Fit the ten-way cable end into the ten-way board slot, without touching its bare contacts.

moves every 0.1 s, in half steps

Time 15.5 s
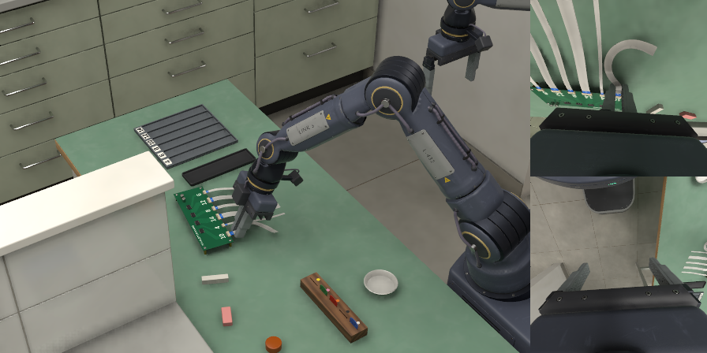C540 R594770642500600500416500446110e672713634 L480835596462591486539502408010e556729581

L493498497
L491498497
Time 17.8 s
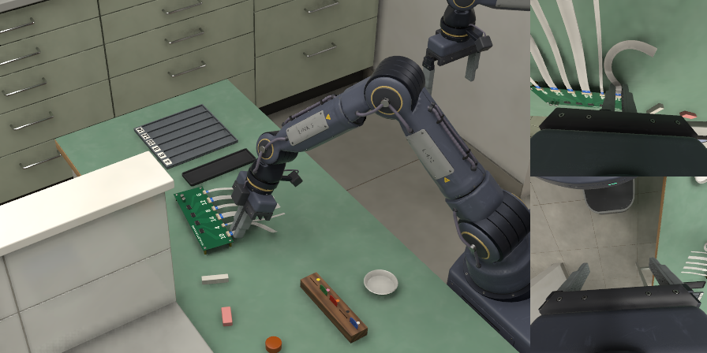C540 R594770641500600500416500446110e672713634 L480835596461591486539502408010e556729581

hold
hold
hold
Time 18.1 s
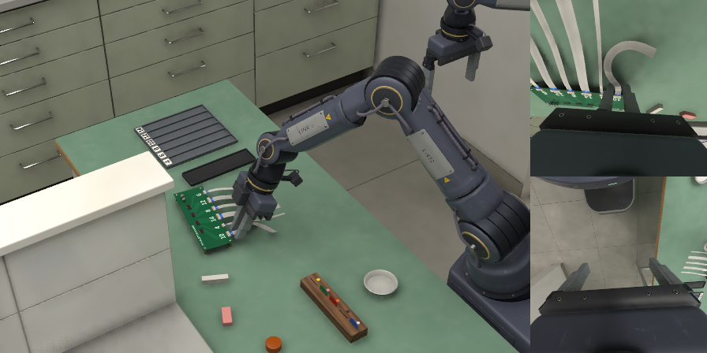C540 R594770641500600500416500446110e672713634 L480835596461591485540502408017e556729581

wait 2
L504494499
L506486501
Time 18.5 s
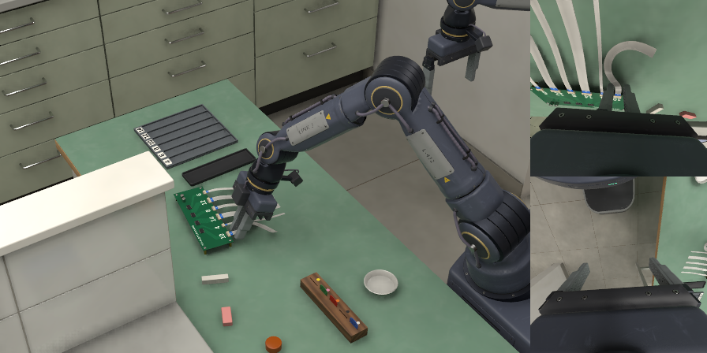C540 R594770641500600500416500446110e672713634 L480835596461591485540502408017e556728581

L509472503
L513456504
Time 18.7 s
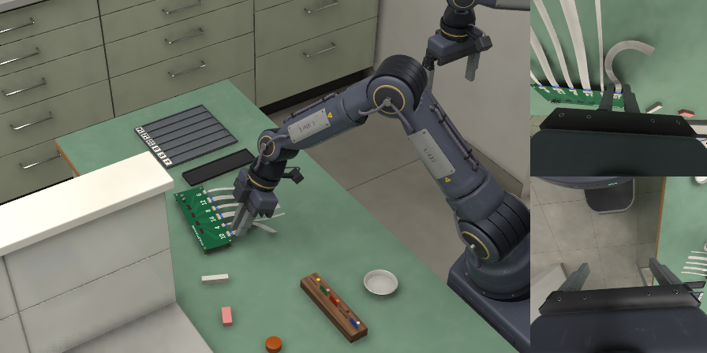C540 R594770641500600500416500446110e672713634 L481832597461591486540502408017e558727580

L517438505500500500523
L521420506
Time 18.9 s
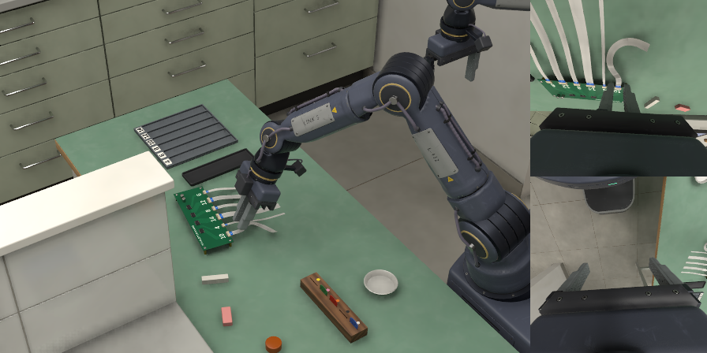C540 R594770641500600500416500446110e672713634 L482826597461591486539502408017e560724578

L523416506500500500540
L521424506500500500540
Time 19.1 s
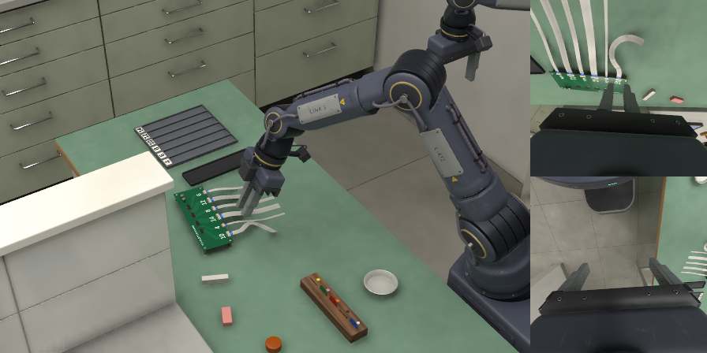C540 R594770641500600500416500446110e672713634 L485817598461591486539502408017e565721574

L517438505498500500540
L511460504498500500532
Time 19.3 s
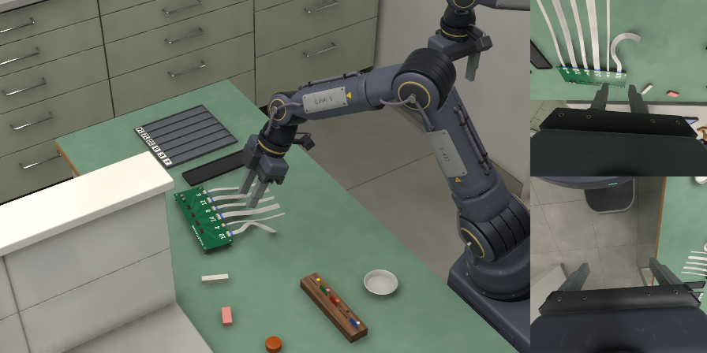C540 R594770641500600500416500446110e672713634 L486811598461591485539502408043e567718571

L506480501
hold
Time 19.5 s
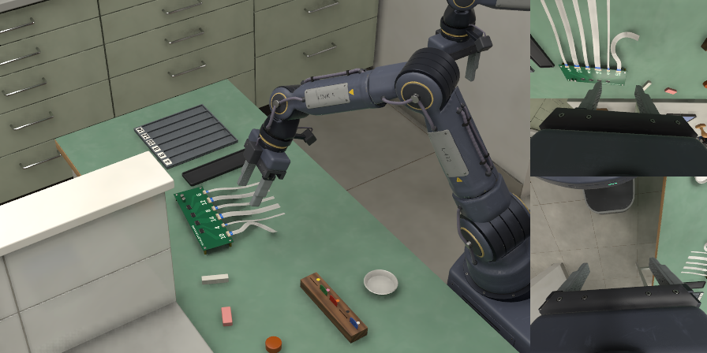C540 R594770641500600500416500446110e672713634 L487808599461591485539502408060e568718571

hold
hold
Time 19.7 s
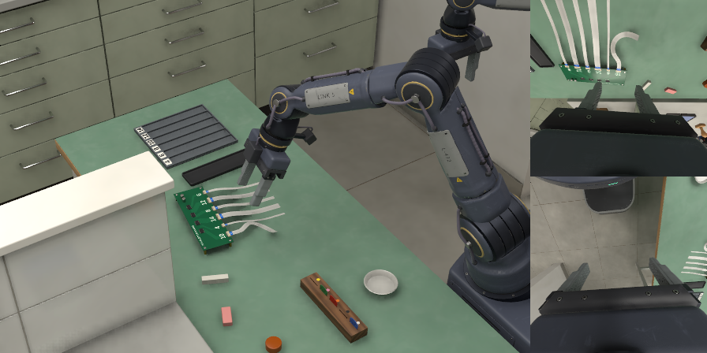C540 R594770641500600500416500446110e672713634 L487808599461591485539502408060e568718571

hold
hold
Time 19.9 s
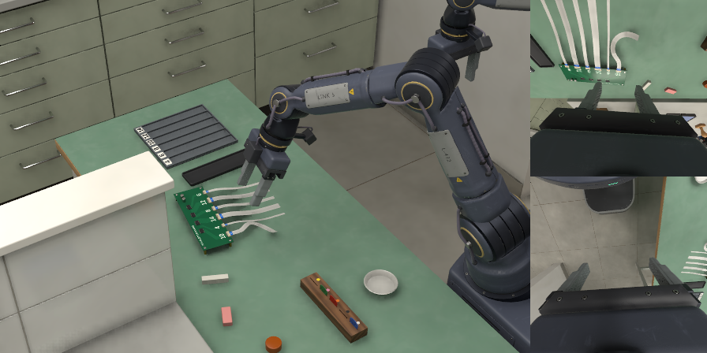C540 R594770641500600500416500446110e672713634 L487808599461591485539502408060e568718571

hold
hold
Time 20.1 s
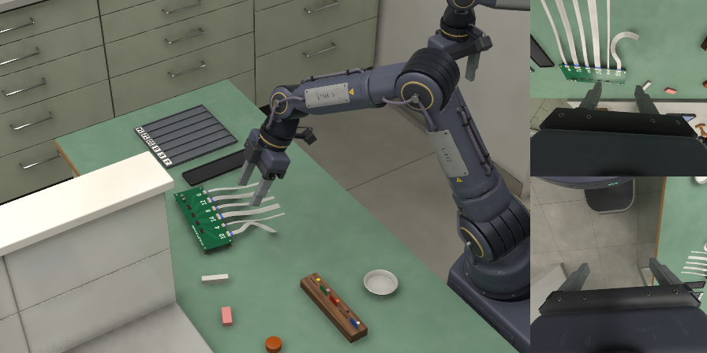C540 R594770641500600500416500446110e672713634 L487808599461591485539502408060e568718571

hold
hold
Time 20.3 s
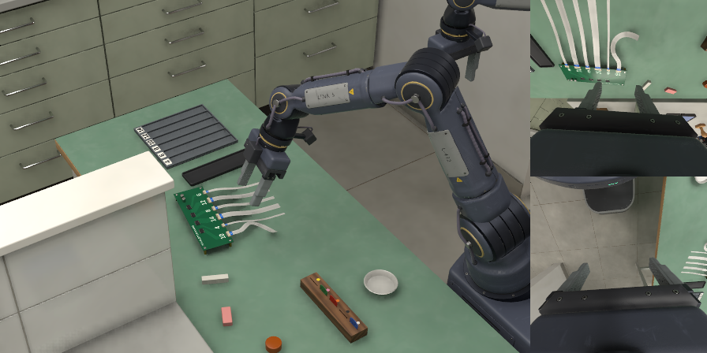C540 R594770641500600500416500446110e672713634 L487808599461591485539502408060e568718571

done
